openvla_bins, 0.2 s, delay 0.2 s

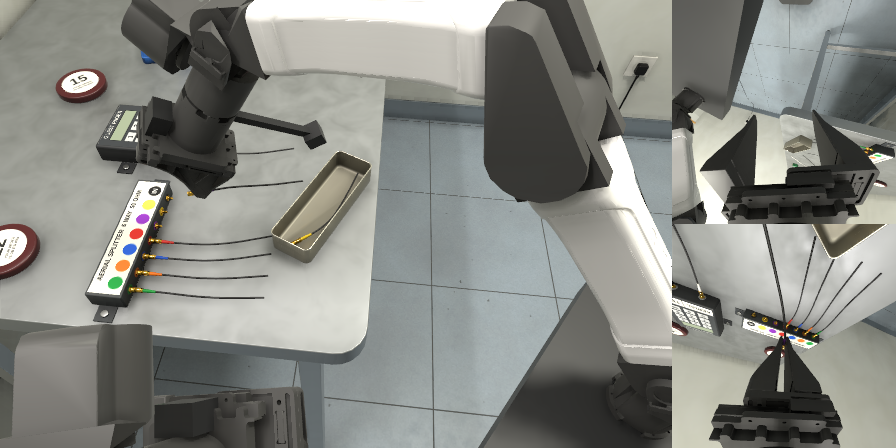R -162 -42 606, -53 53 66, 20 84 -51, 4. L -52 221 383, 35 19 92, -93 16 32, 75. Camera 559, 1 -60 -80

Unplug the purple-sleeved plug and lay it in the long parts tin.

152 130 124 126 113 108 0 128 128 128 128 128 128 255
